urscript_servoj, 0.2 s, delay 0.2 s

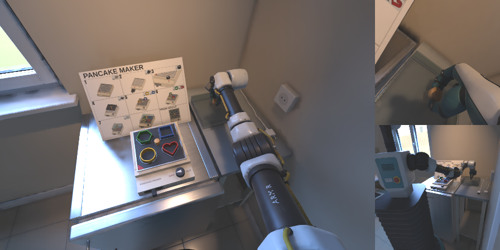R joints 45 40 47 30 -61 -5, 555 -631 922, 0 -1 -100, 92 -38 0, 25, tips 15 26 124, 24 66 125, 6 67 125, -10 40 65, -21 39 59. Torso joints 376. Base. Camera 145 -117 1503, 50 -41 -77, -63 -78 0
servoj([0.7897, 0.7061, 0.8253, 0.5316, -1.0621, -0.0806])
rq_move(188)
set_thumb([0.015, 0.026, 0.124])
set_index([0.024, 0.066, 0.125])
set_middle([0.006, 0.067, 0.125])
set_ring([-0.010, 0.040, 0.065])
set_little([-0.021, 0.039, 0.059])
set_torso([0.376])
set_base([0.000, 0.000, 0.0000])

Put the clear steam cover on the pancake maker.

servoj([0.7862, 0.7260, 0.8880, 0.5382, -1.1355, -0.0567])
rq_move(230)
set_thumb([0.016, 0.039, 0.121])
set_index([0.023, 0.059, 0.123])
set_middle([0.006, 0.062, 0.124])
set_ring([-0.010, 0.040, 0.061])
set_little([-0.020, 0.039, 0.055])
set_base([0.000, 0.000, -0.0001])
